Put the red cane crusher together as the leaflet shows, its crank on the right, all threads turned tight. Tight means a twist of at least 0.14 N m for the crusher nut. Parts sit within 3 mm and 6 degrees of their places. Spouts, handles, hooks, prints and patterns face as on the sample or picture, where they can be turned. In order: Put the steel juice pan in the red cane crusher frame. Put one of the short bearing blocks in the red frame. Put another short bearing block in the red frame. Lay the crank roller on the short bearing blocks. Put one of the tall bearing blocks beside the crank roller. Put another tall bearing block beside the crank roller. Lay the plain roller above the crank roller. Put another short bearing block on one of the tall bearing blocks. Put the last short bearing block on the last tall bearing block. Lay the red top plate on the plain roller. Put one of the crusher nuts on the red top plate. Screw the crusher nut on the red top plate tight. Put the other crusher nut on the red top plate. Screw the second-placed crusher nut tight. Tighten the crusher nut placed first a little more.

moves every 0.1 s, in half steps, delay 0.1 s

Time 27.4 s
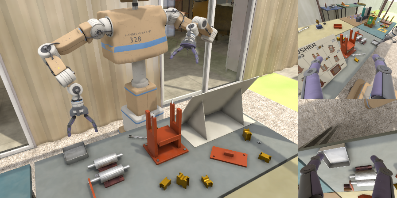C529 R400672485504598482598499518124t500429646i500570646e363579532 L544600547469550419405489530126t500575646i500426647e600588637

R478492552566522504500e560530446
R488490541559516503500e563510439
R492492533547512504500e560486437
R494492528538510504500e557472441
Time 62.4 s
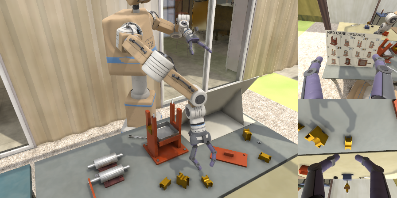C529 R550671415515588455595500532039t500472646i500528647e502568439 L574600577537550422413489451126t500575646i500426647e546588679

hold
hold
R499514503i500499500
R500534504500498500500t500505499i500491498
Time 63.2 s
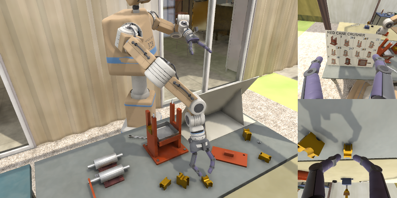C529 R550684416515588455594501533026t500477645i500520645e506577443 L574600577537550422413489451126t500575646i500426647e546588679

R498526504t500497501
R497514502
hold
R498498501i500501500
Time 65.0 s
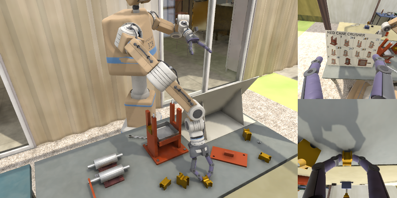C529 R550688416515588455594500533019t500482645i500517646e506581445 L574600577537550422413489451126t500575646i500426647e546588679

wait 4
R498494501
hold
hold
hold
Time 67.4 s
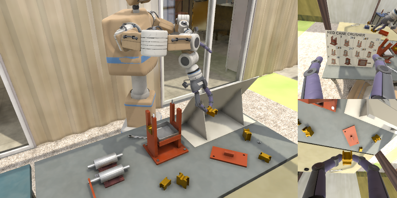C529 R559621462537589474569492572019t500482645i500517646e504539442 L574600577537550422413489451126t500575646i500426647e546588679

R496418599495480508500e545380583
R497434605505480511500e528412572
R498450617508478509500e531440568
R496466623506478506500e541458576
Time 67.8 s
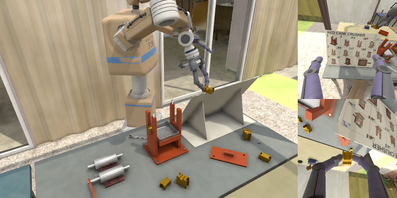C529 R558608484536591480558495581019t500482645i500517646e512519457 L574600577537550422413489451126t500575646i500426647e546588679

R495478624497480499500e550452606
R492486619490482495500e548450633
R491492595489486493500e535464620
R491496565492492495500
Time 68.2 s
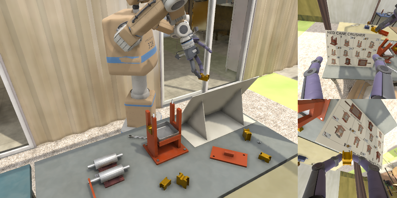C529 R558605507540589479548499588019t500482645i500517646e521510481 L574600577537550422413489451126t500575646i500426647e546588679

R492498533496496498500
R496498509
hold
hold
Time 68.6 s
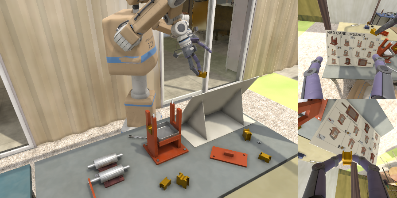C529 R558605512541588478546500589019t500482645i500517646e522509487 L574600577537550422413489451126t500575646i500426647e546588679

hold
hold
R496496498
hold
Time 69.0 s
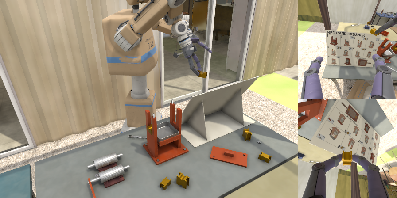C529 R558605512541588478546500589019t500482645i500517646e522509486 L574600577537550422413489451126t500575646i500426647e546588679

hold
hold
hold
B501500497
B502501488
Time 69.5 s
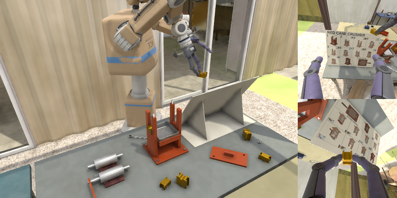C529 R558605511541588478546500589019t500482645i500517646e522509486 L574600577537550422413489452126t500575646i500426647e546588679

B504503475
B506505461
B508506449
B510507439
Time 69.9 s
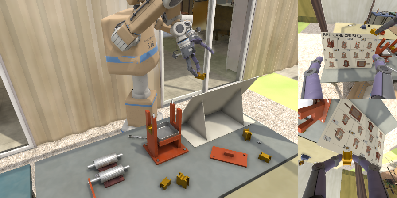C529 R553605504539588474555500583019t500482645i500517646e515509483 L577600568529550418409489461126t500575646i500426647e560588673

B512508432
B513508425
B513508421
B513509420
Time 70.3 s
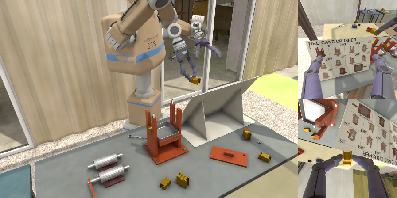C529 R543605492533588466572500570019t500482645i500517646e501509479 L579600549511550414402488481126t500575646i500426647e584588655

B512509424
B512508428
B511507435
B509506445
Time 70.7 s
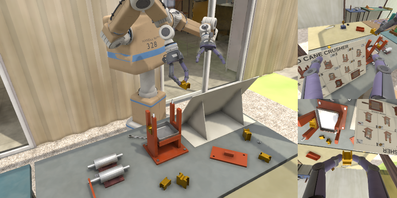C529 R530605482525588460585500553019t500482645i500517646e486509478 L577600530493550414401489502126t500575646i500426647e605588633

B507505456
B505504468
B503502482
hold
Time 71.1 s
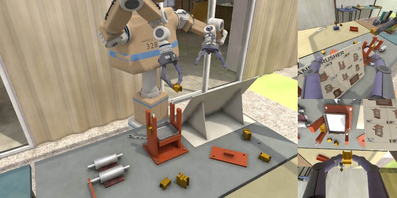C529 R523605478521588458589500545019t500482645i500517646e479509479 L575600521484550415401489512126t500575646i500426647e612588621

hold
hold
R497514502496500498500 B500500500
R498534504495500496500
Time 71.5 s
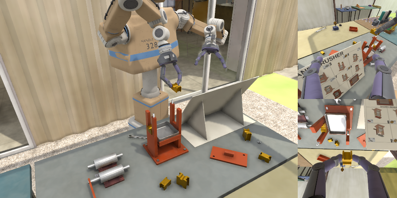C529 R523606478521588457590500545019t500482645i500517646e480510479 L575600521484550415401489512126t500575646i500426647e612588620

R497554507492500495500
R497564507492500495500
R496564505492500495500
R496556505
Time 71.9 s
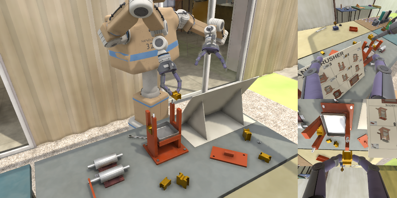C529 R523619479524585453590500544019t500482645i500517646e492519481 L575600521484550415401489512126t500575646i500426647e613588620

R495544503498500497500
R496530500
R496522500
R496514500
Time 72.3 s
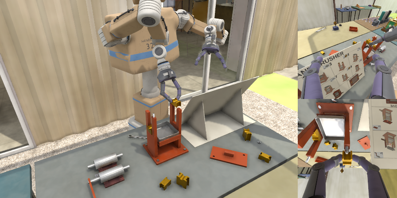C529 R523627479525584452590499544019t500482645i500517646e498527481 L575600521484550415401489512126t500575646i500426647e612588620

R497506502
R497502502
R497500502
hold
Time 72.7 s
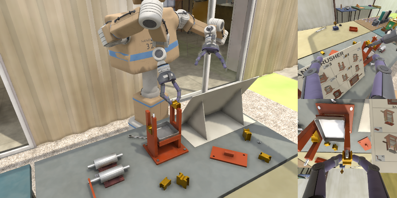C529 R523628479525584452590499544019t500482645i500517646e499528481 L575600521484550415401489512126t500575646i500426647e612588620

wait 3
R496496500
hold
R496498500
Ri500457472
hold
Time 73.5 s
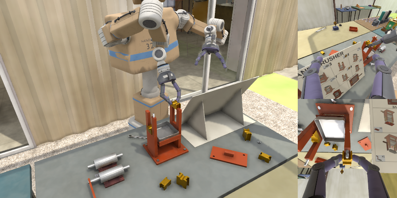C529 R522629479525584452590499544019t500482645i500517646e498528481 L575600521484550415401489512126t500575646i500426647e612588620

hold
R497506502
R497520502e511518503
R498534501e518532506
R498544501
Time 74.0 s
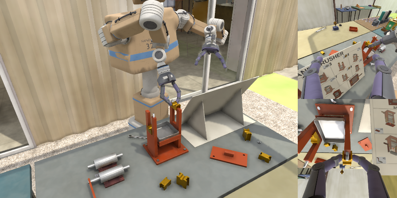C529 R522632479525584452590499544019t500482645i500517646e501532482 L575600521484550415401489512126t500575646i500426647e612588620

R496550500
R496552500
R497552502
R497548502497500499500
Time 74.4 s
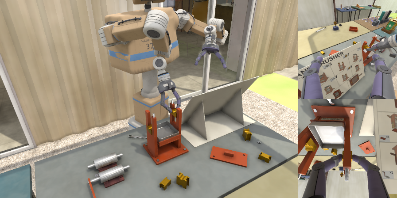C529 R523643479525584452590499544019t500482645i500517646e504543481 L575600521484550415401489512126t500575646i500426647e612588620

R497538502
R497530502
R497518502
R497508499
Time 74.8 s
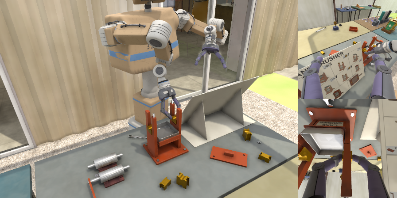C529 R523651479525584451590500544019t500482645i500517646e506550482 L575600521484550415401489512126t500575646i500426647e613588620

R496502500
hold
hold
R498496501
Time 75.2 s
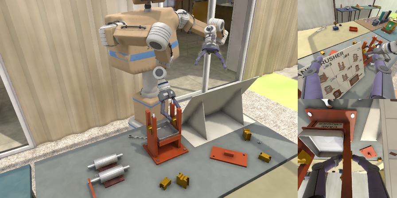C529 R522652479525584451590499545019t500482645i500517646e506551482 L575600521484550415401489512126t500575646i500426647e612588620

Rt500524488i500465481
Rt500509497i500487496
Rt500499500i500501500
Rt500497500i500503500
